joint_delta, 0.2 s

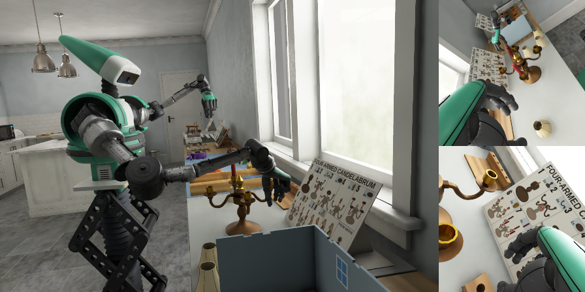R joints 46 37 -36 76 68 -67 -28, 586 -218 190, -1 1 -100, 71 70 0, 34, tips 15 22 125, 24 71 126, 6 71 125, -10 40 66, -21 39 60. L joints 81 84 -52 88 123 -101 -59, 381 421 465, 0 0 -100, -28 96 0, 41, tips 15 -19 124, 24 -75 126, 6 -75 125, -10 -40 66, -21 -39 60. Torso joints 360. Base. Camera 396 -1133 538, 2 99 -16, 100 -3 -8

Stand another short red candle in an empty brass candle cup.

R508492510407525517409499t500500500i500500500m500500500r500500500l500500500 L500500500500500500500501t500500500i500500500m500500500r500500499l500500500 B500500500
